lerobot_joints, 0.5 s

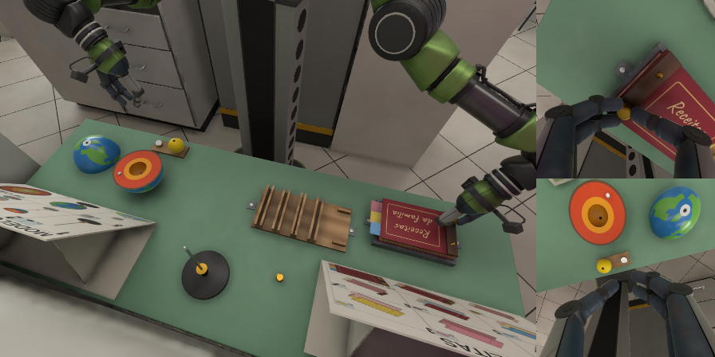R joints -2 -15 124 41 -103 103, 354 -141 193, 0 0 -100, 0 -100 0, 17, tips 0 -18 145, 12 16 146, -12 16 146. L joints 77 25 50 34 -97 58, 249 677 49, -1 0 -100, 73 -68 0, 9, tips 0 14 130, 12 -11 130, -12 -12 130. Torso joints 835. Base. Camera 684 419 653, -49 -26 -83, -45 89 -1
{"right_j1.pos": -1.6, "right_j2.pos": -15.5, "right_j3.pos": 123.6, "right_j4.pos": 41.3, "right_j5.pos": -102.8, "right_j6.pos": 103.1, "right_grip.pos": 14, "right_thumb_x.pos": 0.0, "right_thumb_y.pos": -18.0, "right_thumb_z.pos": 145.0, "right_index_x.pos": 11.5, "right_index_y.pos": 16.4, "right_index_z.pos": 146.4, "right_middle_x.pos": -11.5, "right_middle_y.pos": 16.4, "right_middle_z.pos": 146.5, "left_j1.pos": 76.8, "left_j2.pos": 25.3, "left_j3.pos": 50.5, "left_j4.pos": 33.9, "left_j5.pos": -96.9, "left_j6.pos": 57.9, "left_grip.pos": 7, "left_thumb_x.pos": 0.0, "left_thumb_y.pos": 14.0, "left_thumb_z.pos": 129.9, "left_index_x.pos": 11.5, "left_index_y.pos": -11.3, "left_index_z.pos": 129.9, "left_middle_x.pos": -11.5, "left_middle_y.pos": -12.2, "left_middle_z.pos": 130.1, "t1.pos": 835.4, "forward.pos": 0.0, "left.pos": 0.0, "turn_left.pos": 0.0}

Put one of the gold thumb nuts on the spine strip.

{"right_j1.pos": -1.5, "right_j2.pos": -15.6, "right_j3.pos": 123.7, "right_j4.pos": 41.3, "right_j5.pos": -102.8, "right_j6.pos": 103.0, "right_grip.pos": 14, "right_thumb_x.pos": 0.0, "right_thumb_y.pos": -18.0, "right_thumb_z.pos": 145.0, "right_index_x.pos": 11.5, "right_index_y.pos": 16.6, "right_index_z.pos": 146.3, "right_middle_x.pos": -11.5, "right_middle_y.pos": 16.6, "right_middle_z.pos": 146.8, "left_j1.pos": 70.6, "left_j2.pos": 35.4, "left_j3.pos": 33.2, "left_j4.pos": 2.5, "left_j5.pos": -108.7, "left_j6.pos": 3.6, "left_grip.pos": 0, "left_thumb_x.pos": 0.0, "left_thumb_y.pos": 7.1, "left_thumb_z.pos": 125.9, "left_index_x.pos": 11.5, "left_index_y.pos": -6.7, "left_index_z.pos": 127.4, "left_middle_x.pos": -11.5, "left_middle_y.pos": -9.0, "left_middle_z.pos": 128.0, "t1.pos": 835.2, "forward.pos": 0.0, "left.pos": -0.1, "turn_left.pos": 0.0}
